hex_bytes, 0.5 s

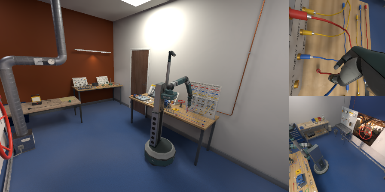R 875 791 2131, -4 80 59, 3 59 -80, 10, tips 15 29 124, 15 64 125, 6 44 74. Base. Camera 1711, 2 28 96, 100 -5 0

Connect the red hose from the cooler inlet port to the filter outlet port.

7F182492C8067E67D2EBE8058067FA8077E87FC8037FB803800800800
